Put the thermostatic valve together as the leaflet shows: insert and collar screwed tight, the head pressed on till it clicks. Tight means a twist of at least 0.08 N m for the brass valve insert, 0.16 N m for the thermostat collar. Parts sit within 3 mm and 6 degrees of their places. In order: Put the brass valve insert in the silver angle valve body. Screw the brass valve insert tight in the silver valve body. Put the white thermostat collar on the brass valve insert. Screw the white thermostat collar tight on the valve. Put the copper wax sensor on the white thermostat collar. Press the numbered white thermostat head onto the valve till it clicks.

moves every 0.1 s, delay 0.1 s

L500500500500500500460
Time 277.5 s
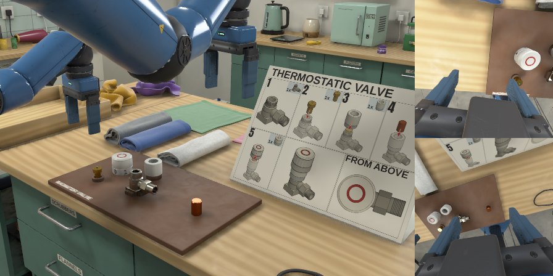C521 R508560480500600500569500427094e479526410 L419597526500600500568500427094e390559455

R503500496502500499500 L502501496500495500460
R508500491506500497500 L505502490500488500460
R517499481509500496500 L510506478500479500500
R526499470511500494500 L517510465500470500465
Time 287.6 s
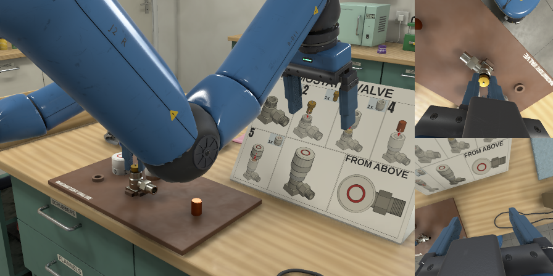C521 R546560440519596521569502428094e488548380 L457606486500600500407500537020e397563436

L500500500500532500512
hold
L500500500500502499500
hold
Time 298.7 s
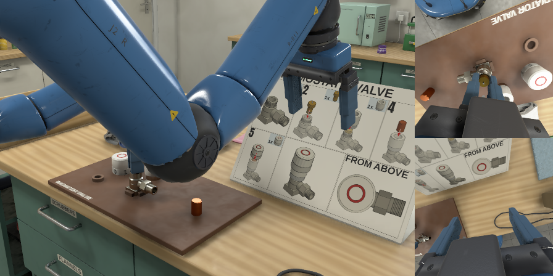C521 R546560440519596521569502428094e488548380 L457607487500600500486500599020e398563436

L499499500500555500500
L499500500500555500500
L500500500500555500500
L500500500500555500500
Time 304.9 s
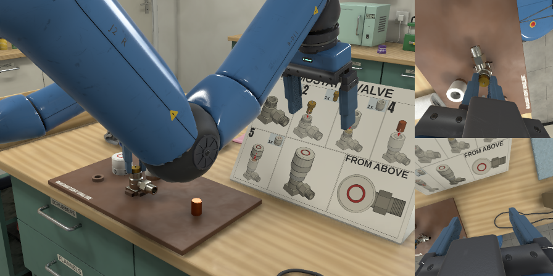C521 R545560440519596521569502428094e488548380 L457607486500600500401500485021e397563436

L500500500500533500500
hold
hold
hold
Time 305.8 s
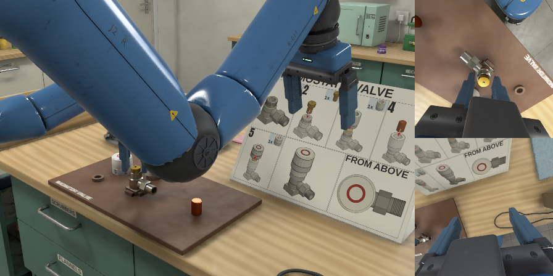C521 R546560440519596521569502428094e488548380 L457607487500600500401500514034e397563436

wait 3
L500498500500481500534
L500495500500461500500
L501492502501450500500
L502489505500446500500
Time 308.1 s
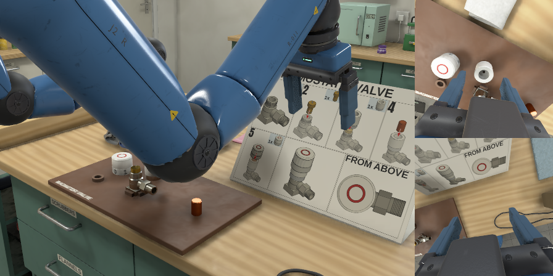C521 R545560440519596521569502428094e488548380 L465605505500600500590500457068e408555449

L500521499
L500520499
L500515500
L500509500
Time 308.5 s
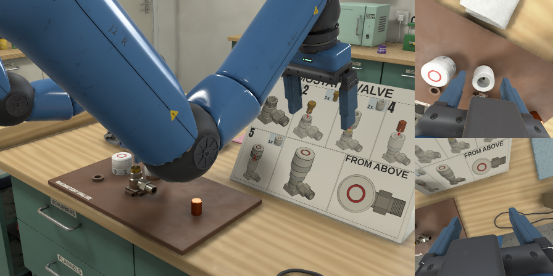C521 R546560440519596521569502428094e488548380 L465614505500600500590500457068e408556449

hold
hold
L499500500500500500460
L499500500500500500460
L500500500500500500460
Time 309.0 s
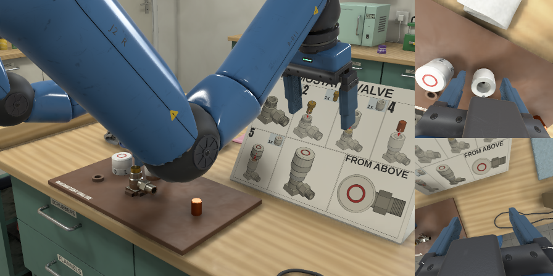C521 R546560440519596521569502428094e488548380 L465616505500600500590500457068e408556449

hold
hold
L500499500500500500460
L500499500500500500460
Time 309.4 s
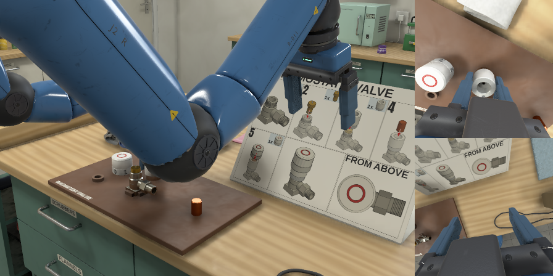C521 R546560440519596521569502428094e488548380 L465616505500600500590500457041e408556449

hold
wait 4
L499491498
L498481496500497500500
L497468492500483500500
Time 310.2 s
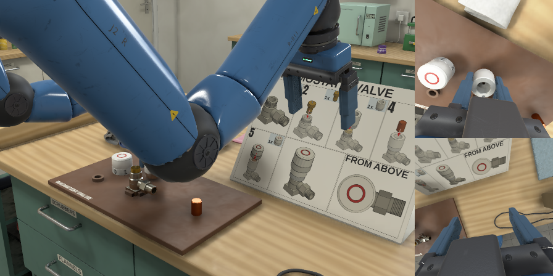C521 R546560440519596520569502428094e488548380 L465612505500600500591500459041e407556449

L495460489500468500500
L494467487500458500500
L495479486499452500500
L495491486499450500500
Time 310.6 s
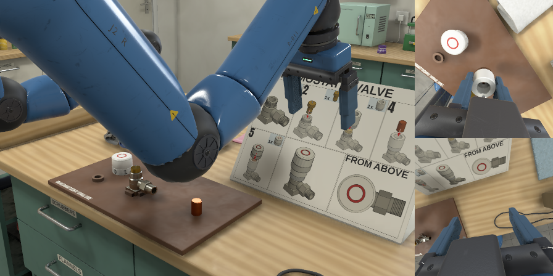C521 R545560440519596521569502428094e488548380 L462598499500600500599500517041e406558446

L494498487500450500500
L494500487500450500500
L494499486499451500500
L494499486500451500500
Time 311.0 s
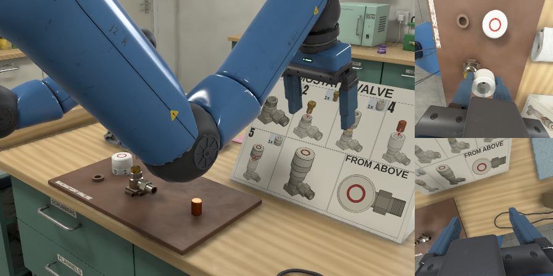C521 R546560440519596520569502428094e488548380 L460597493500600500560500580041e403560442

L494500486500450500500
L495500487500450500500
L495500489500451500500
L497499492500455500500
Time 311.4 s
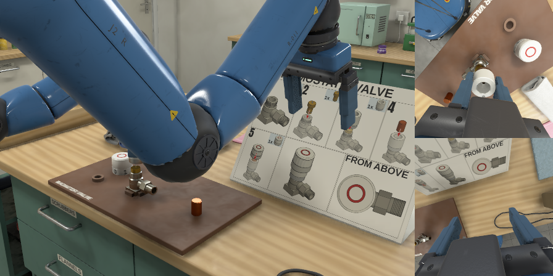C521 R546560440519596521569502428094e488548380 L458597488500600501488499599041e400562438

L498500495500462500500
L499500498500477500500
hold
hold
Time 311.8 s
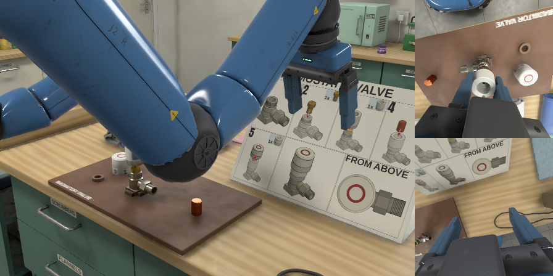C521 R546560440519596521569502428094e488548380 L457598487500600500453500588041e399562437

L500499500500500500500
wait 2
L500502499
L500504499
L500504500
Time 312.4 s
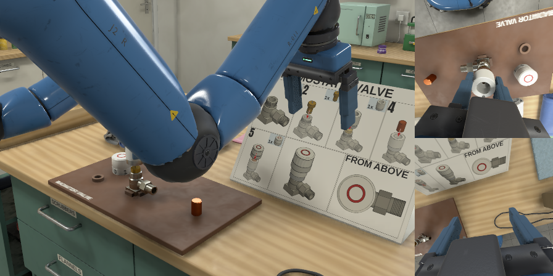C521 R546560440519596521569502428094e488548380 L457598486500600500453500588041e399563437

L500504500
L499505500
L499505500
L500504500
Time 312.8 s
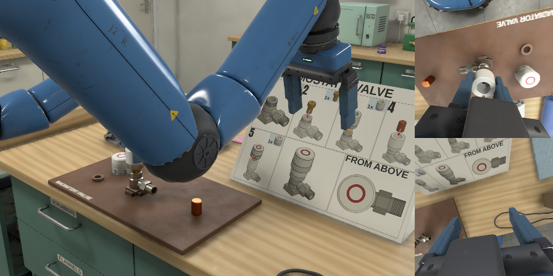C521 R546560440519596521569502428094e488548380 L457600487500600500453500588041e398563437

L500504500
L500504500
L500504500
L500504499
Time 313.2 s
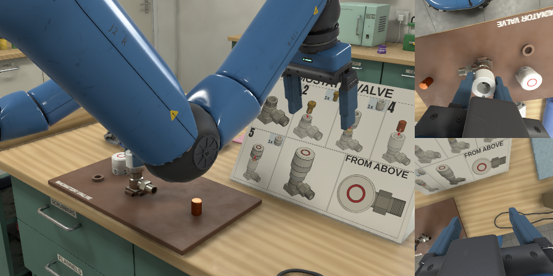C521 R546560440519596521569502428094e488548380 L457602487500600500453500588041e398563436

L500504499
hold
hold
L499500500
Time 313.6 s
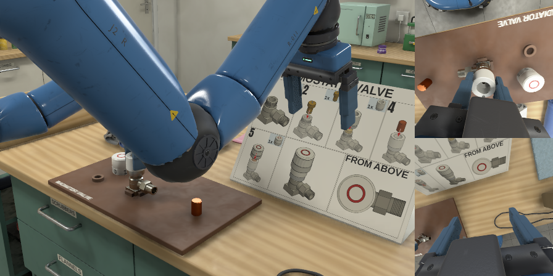C521 R546560440519596521569502428094e488548380 L457604486500600500453500588041e398563436

hold
hold
L500499500
hold
L500499500
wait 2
L500501500
L500502500500504500500
L500501500500523500500
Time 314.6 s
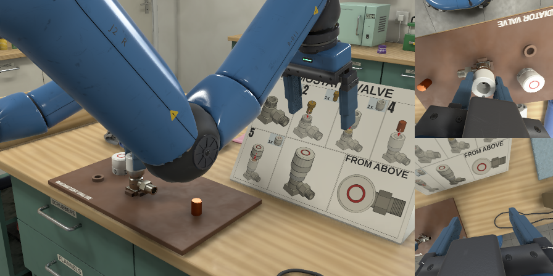C521 R545560440519596521569502428094e488548380 L457604486500600500455500589041e398563436

L500501500500544500500
L500501500500553500500
L500501500500554500500
L500501500500555500500
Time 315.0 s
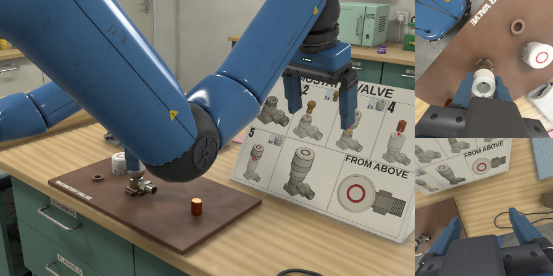C521 R545560440519596521569502428094e488548380 L457604486500600500527500596041e398563436

L500501501500555500500
L500501501500555500500
L500501500501555500500
L500501500501555500500
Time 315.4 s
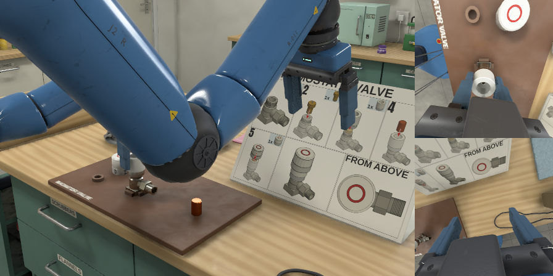C521 R545560440519596521569502428094e488548380 L457604486500600500590500544041e398563436

L500501501500554500500
L500501501500554500500
L500501500501555500500
L500501500501555500500
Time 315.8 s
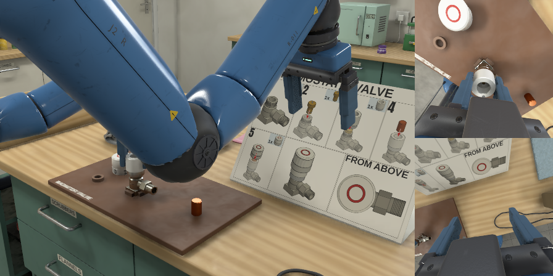C521 R545560440519596521569502428094e488548380 L457604486500600500593500463041e398563436

L500501501500555500500
L500500501500555500500
L500500500500555500500
L500500500500555500500
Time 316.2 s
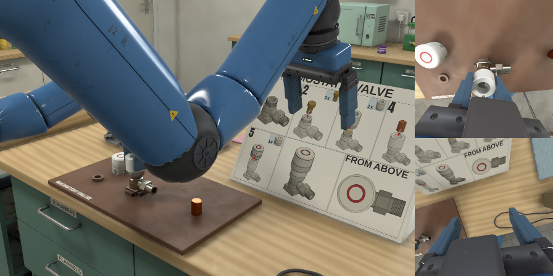C521 R546560440519596521569502428094e488548380 L457604486500600500535500406041e398563436

L500500500500555499500
L500500500500555499500
L500500500500555500500
L500500500500555500500
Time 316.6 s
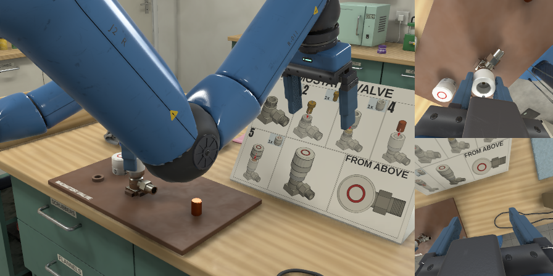C521 R545560440519596521569502428094e488548380 L457604486500600500453500411041e398563436

L500500500500555500500
L500500500500555500500
L500500500500555500500
L500499500500555500500
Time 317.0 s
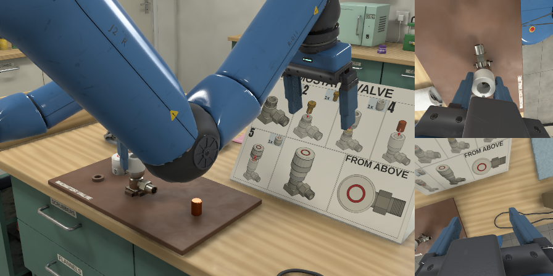C521 R545560440519596521569502428094e488548380 L457605486500600500403500475041e398563436

L500499500500555500500
L500499500500554500500
L500499500500551500514
L500499500500532500512
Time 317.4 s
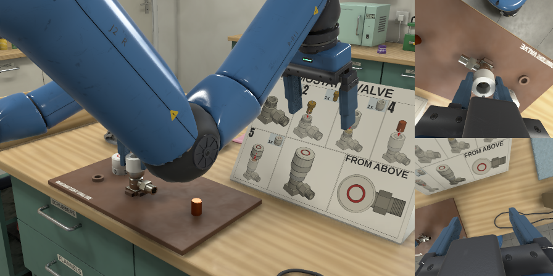C521 R546560440519596521569502428094e488548380 L457605486500600500415500553041e398563436

L500499500500511500500
hold
hold
hold
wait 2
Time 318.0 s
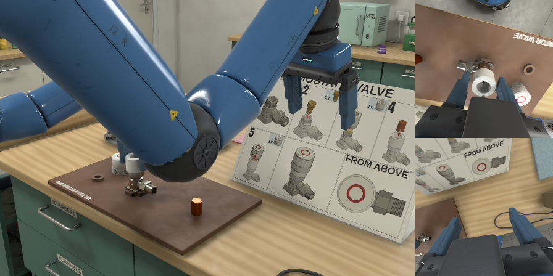C521 R546560440519596521569502428094e488548380 L457604487500600500421500561053e398563436

hold
L499500500500477500500
L499500500500454500500
L500500500500446500500
L500500500500445500500
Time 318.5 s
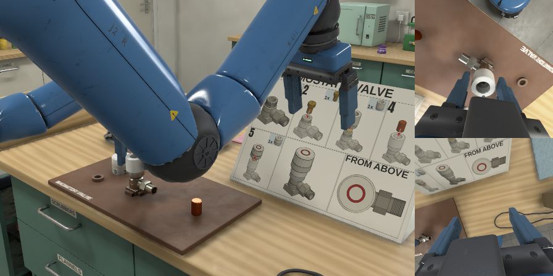C521 R545560440519596521569502428094e488548380 L457605487500600500401500511053e398563436

L500500500500445500500
L500499500500445500500
L500499500500445500500
L500500500500445500500
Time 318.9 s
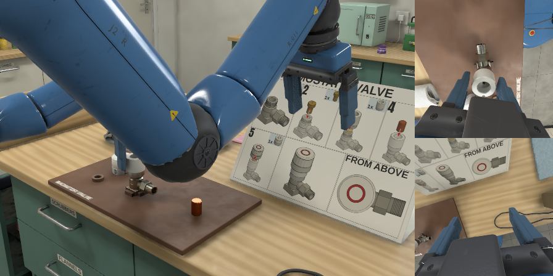C521 R546560440519596521569502428094e488548380 L457604487500600500426500433053e398563436

L500500499500445500500
L500500499500445500500
L500499500500446500500
L499500500500446500500
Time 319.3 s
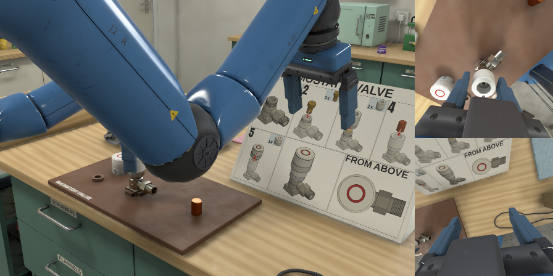C521 R545560440519596521569502428094e488548380 L457604486500600500500500400053e398563436

L499500500500445500500
L500500500500445500500
L500499500500445500500
L500499500500445500500
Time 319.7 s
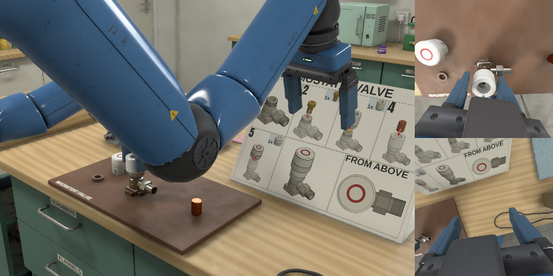C521 R545560440519596521569502428094e488548380 L457604487500600500574500433053e398563436

L500500500500445500500
L500500500500445499500
L500499500500445499500
L500500499500446500500
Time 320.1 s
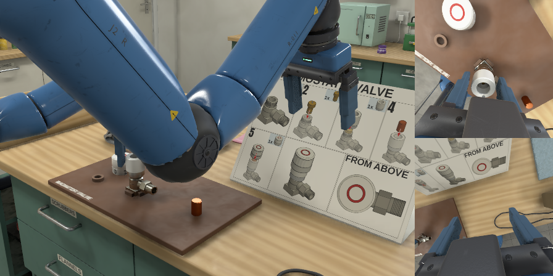C521 R546560440519596521569502428094e488548380 L457604487500600500599500511053e398563436

L500500499500446500500
L500500500500445500500
L500499500500445500500
L500499500500445500500
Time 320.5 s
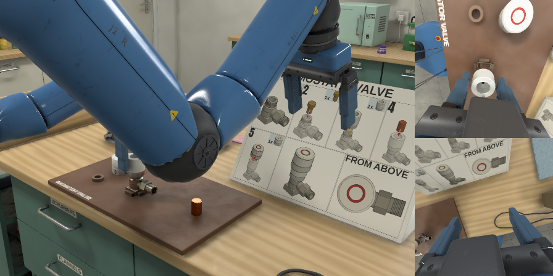C521 R546560440519596521569502428094e488548380 L457604487500600500559500581053e398563436

L500500500500445500500
L499500500500445500500
L499499500500445500500
L500500500500450500460
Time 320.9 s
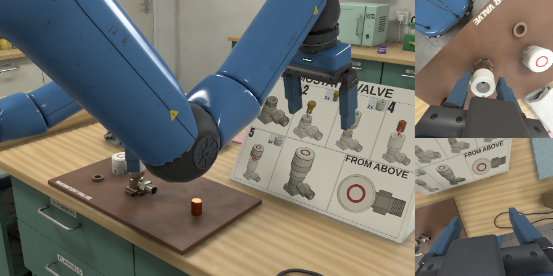C521 R546560440519596521569502428094e488548380 L457604487500600500479500598053e398563436

L500500500501469500460
L500500500501489500460
hold
L500499499500500500460
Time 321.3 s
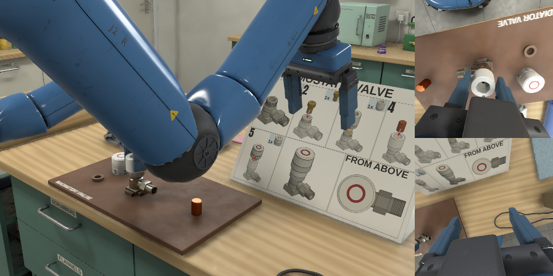C521 R546560440519596521569502428094e488548380 L457605487500600500453500588041e398563436

L500499500500500500490
L500499500500504500490
L499499500500524500490
L499499500500544500500
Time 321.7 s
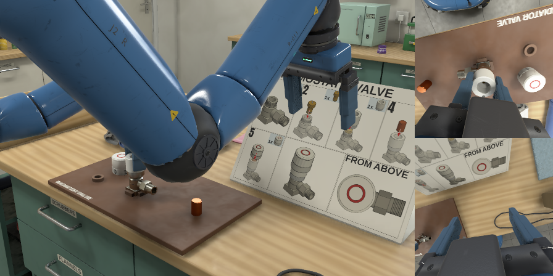C521 R546560440519596521569502428094e488548380 L457605486500600501467499594040e398563436

L499499500499553500500
L499499500500555500500
L499500500500555500500
L500500500500555500500
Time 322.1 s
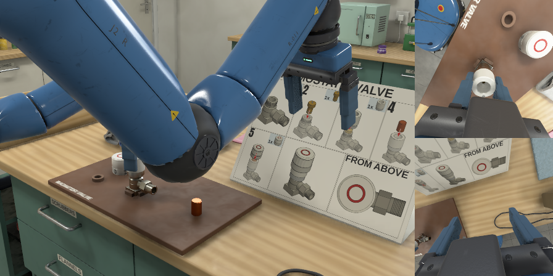C521 R546560440519596521569502428094e488548380 L457605486500600500547500588040e397563436

L500499500500555500500
L500499501500555500500
L500500501500555501500
L500500501500554500500
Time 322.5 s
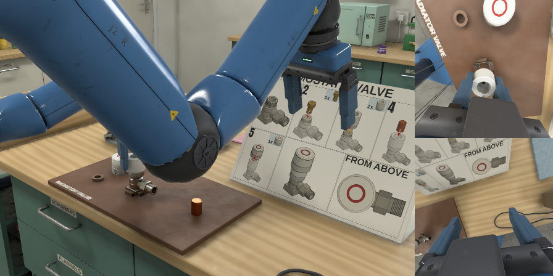C521 R545560440519596521569502428094e488548380 L457605486500600500597500525040e398563436

L499500501501555500500
L499500501501555500500
L500500501500555500500
L500499501500555500500
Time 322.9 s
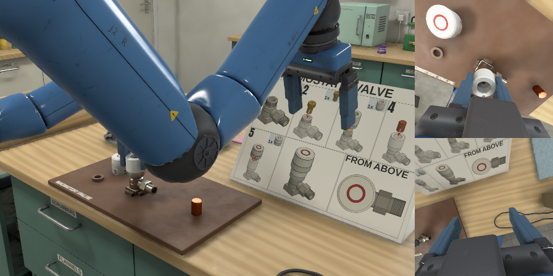C521 R546560440519596521569502428094e488548380 L457605486500600500583500444040e398563436

L500500501501555500500
L500500500501555500500
L500500500501555500500
L500499501501555500500
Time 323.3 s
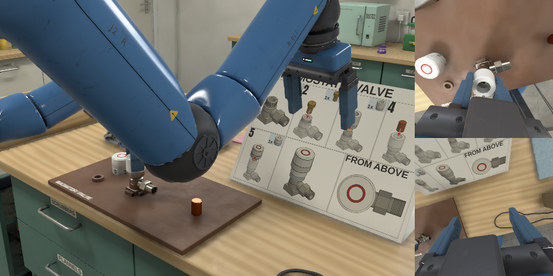C521 R545560440519596521569502428094e488548380 L457605486500600500514500401040e397563436

L500499501500555500500
L500499501500555500500
L500500500501555500500
L500500500501555500500
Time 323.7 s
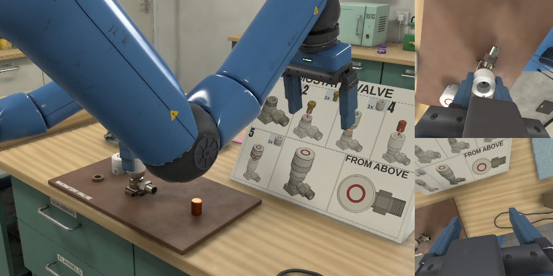C521 R546560440519596521569502428094e488548380 L457605486500600499436500423040e398563436

L500499500501555500500
L500499500500555500500
L500500500500554500500
L500500500500554499500
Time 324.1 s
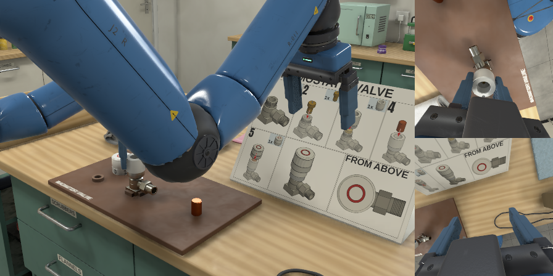C521 R546560440519596520569502428094e488548380 L457605486499600500400499496040e398563436

L500499500501555499500
L500499500501552499515
L500499500500532500512
L500499500500511500500
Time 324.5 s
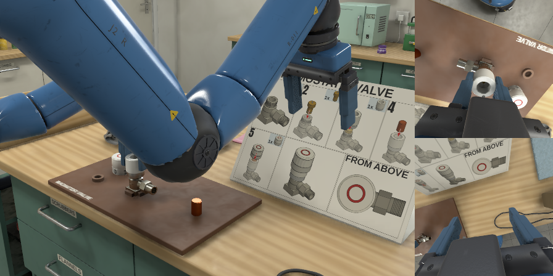C521 R546560440519596521569502428094e488548380 L457605486500600500420500560040e398563436

hold
hold
hold
hold
hold
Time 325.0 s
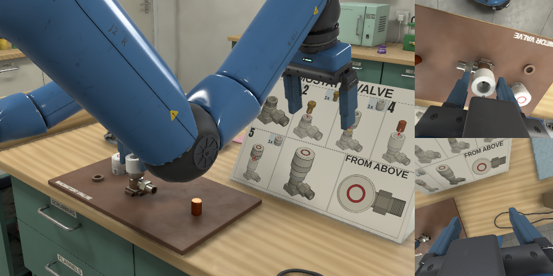C521 R545560440519596521569502428094e488548380 L457605487500600500421500562052e398563436

L500500500500476500500
L500500500500453500500
L500500500500446500500
L500500500500446500500
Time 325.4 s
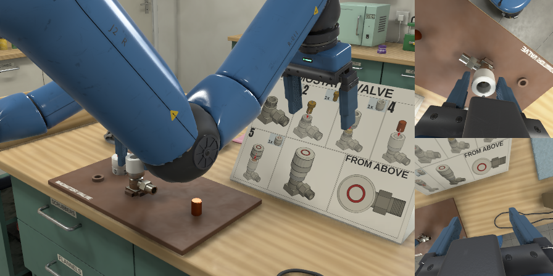C521 R546560440519596521569502428094e488548380 L457605487500600500401500511052e398563436

L500500500500445500500
L500499500500445500500
L499499500500445500500
L499500499500445500500
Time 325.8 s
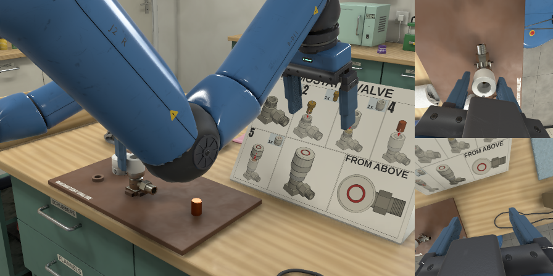C521 R546560440519596521569502428094e488548380 L457605487500600500426500433052e398563436

L500500499500445500500
L500500500500446500500
L500500500500446500500
L500500500500445500500
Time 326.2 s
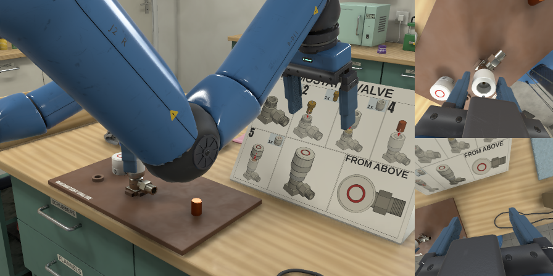C521 R545560440519596521569502428094e488548380 L457605487500600500500500400052e397563436

L500499500500445500500
L500499500500445500500
L500500500500445500500
L500500500500445500500
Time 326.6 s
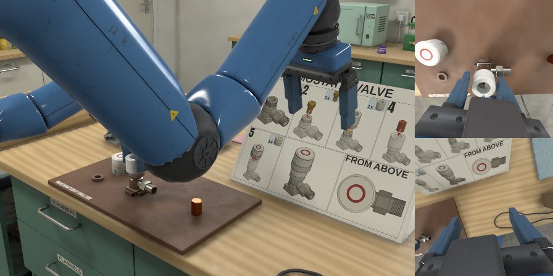C521 R546560440519596521569502428094e488548380 L457605487500600500574500433052e398563436

L500499500500445500500
L499499499500445499500
L499500499500446499500
L500500500500446500500
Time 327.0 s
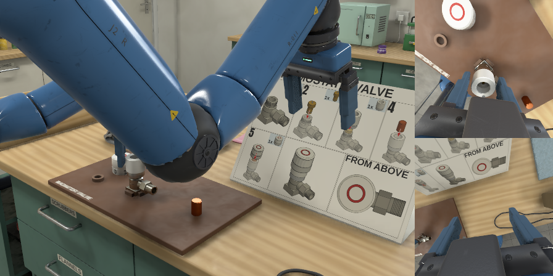C521 R546560440519596521569502428094e488548380 L457605486500600500599500510052e397563436

L500500500500445500500
L500500500500445500500
L500500500500445500500
L500499500500445500500
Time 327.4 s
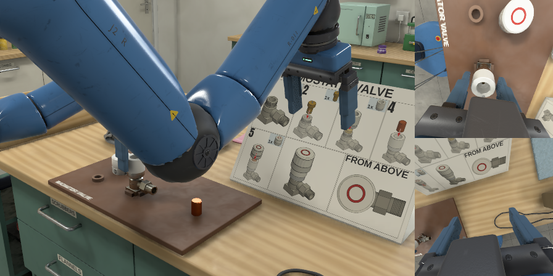C521 R546560440519596521569502428094e488548380 L457605487500600500559500581052e398563436

L500499500500445500500
L500499500500445500500
L500500500500445500500
L500500500500449500460
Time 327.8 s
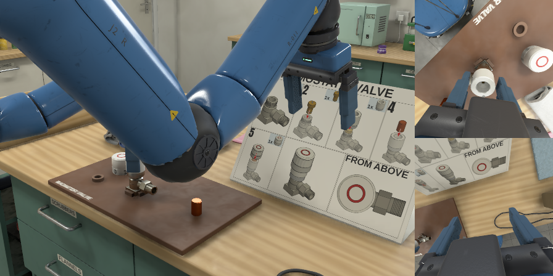C521 R545560440519596521569502428094e488548380 L457605487500600500479500598052e398563436

L500500500500469500460
L499500499501490500460
hold
L500499500500500500500
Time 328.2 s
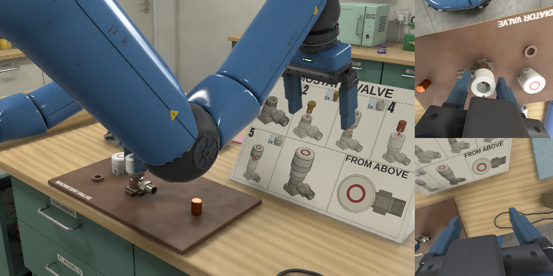C521 R546560440519596521569502428094e488548380 L457605486500600500453499588041e397563436

L500499500500500500460
L500499500500504500500
L500499500500523500500
L500499500500544500500
